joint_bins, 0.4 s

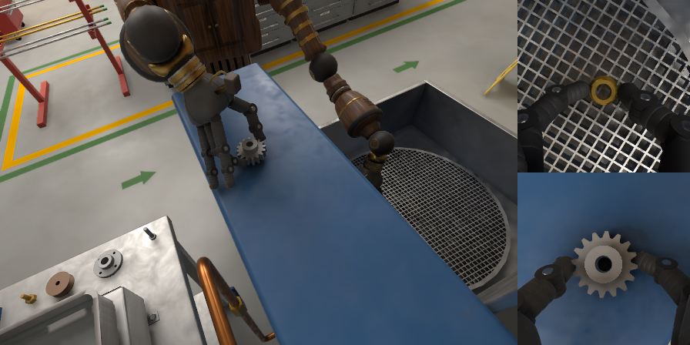R joints 81 -15 42 17 -95 60, 796 27 546, 36 43 -83, 76 -64 -1, 49, tips 0 -34 145, 23 90 139, 0 33 146, -23 92 138. L joints 35 18 43 -138 65 -162, 694 345 41, 35 -35 -87, -76 -64 -5, 23, tips 0 21 145, 23 -89 140, 0 -20 146, -23 -91 138. Torso joints 935. Camera 1164 28 919, -63 1 -78, 18 97 -14

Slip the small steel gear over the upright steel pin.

135 129 120 130 129 128 70 128 128 128 128 127 129 128 128 128 128 126 129 126 129 137 127 134 134 18 128 128 128 128 132 130 128 128 128 128 135 132 128
